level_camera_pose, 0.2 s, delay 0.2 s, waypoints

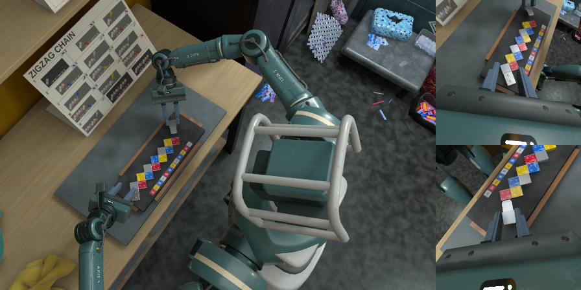R -90 1158 543, 13 70 -70, -98 0 -18, 25. L -216 1108 288, 24 67 70, 95 0 -32, 35. Base. Camera 1229, 5 93 37, 100 -6 0
R478789386513570430402500482025 L446777322524567570595500468035 B500500500

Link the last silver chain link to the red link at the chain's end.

R477792385513571430402500482023
